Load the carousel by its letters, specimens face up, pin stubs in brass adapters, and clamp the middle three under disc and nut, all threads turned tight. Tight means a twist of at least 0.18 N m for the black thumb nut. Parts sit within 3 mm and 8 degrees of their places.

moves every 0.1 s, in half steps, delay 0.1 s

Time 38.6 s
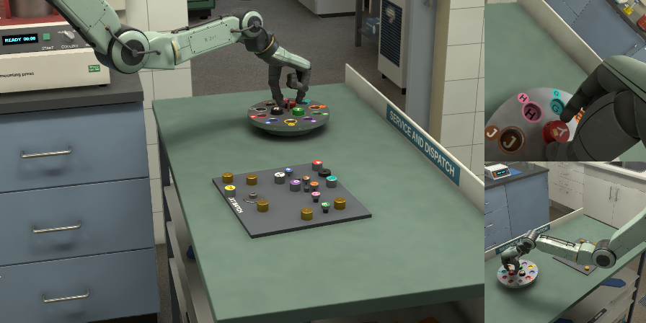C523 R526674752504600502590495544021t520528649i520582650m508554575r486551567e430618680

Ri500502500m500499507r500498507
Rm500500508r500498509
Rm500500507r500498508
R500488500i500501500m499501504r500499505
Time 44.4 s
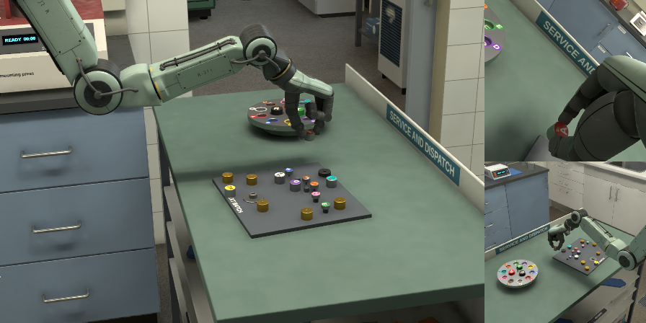C523 R531666684505600502587495549007t520537648i521575650m508553579r487550571e421629650

R460486588500466500500
R458494590501466502500m500501498r500501498
R459498591501466502500
R459500591503466501500
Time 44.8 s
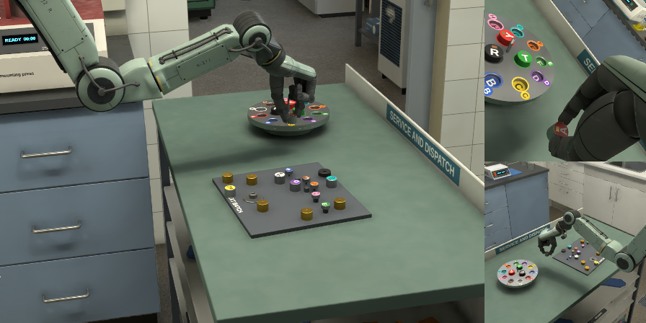C523 R522664704504600503571495570008t520537648i521575650m508554576r487551568e421629655

R459500591503466501500
R461502590501466502500
R460504588501466502500
R460506588501466502500
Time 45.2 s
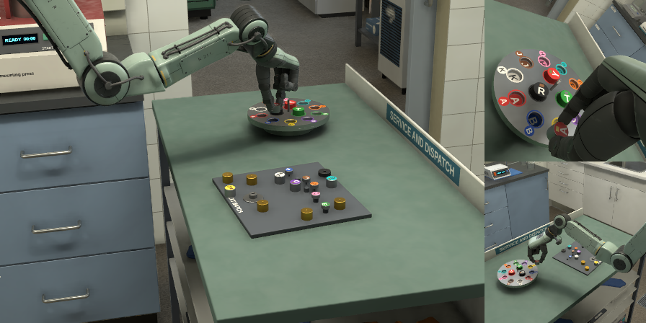C523 R512665724503600504551495586008t520537648i521575650m508554576r487551568e423628661

R463512582501468502500
R475522557503480501500
R487530528
R496520508
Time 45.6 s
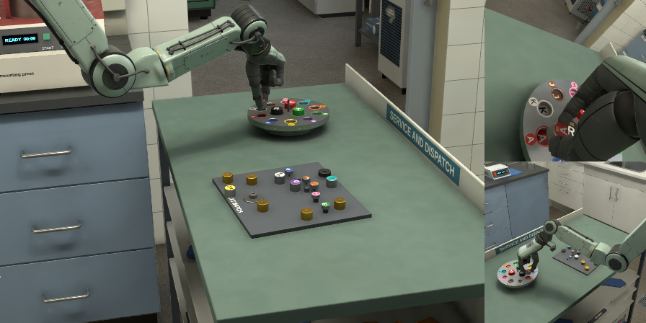C523 R507670737501600505537495593008t520537648i521575650m508554576r487551568e424626665

hold
hold
R501506502
R501512502
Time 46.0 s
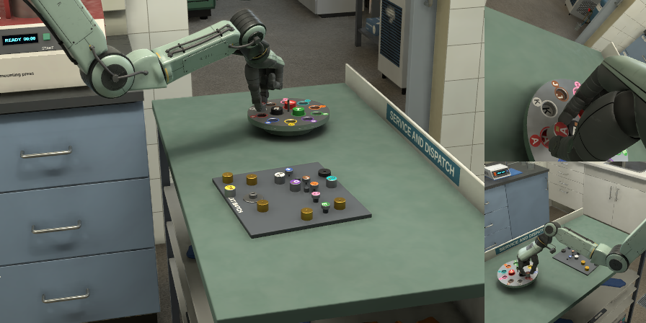C523 R506671737502600505537495593008t520537648i521575650m508554576r487551568e423626665

R500514500
R502512499
R502512499
R500510500
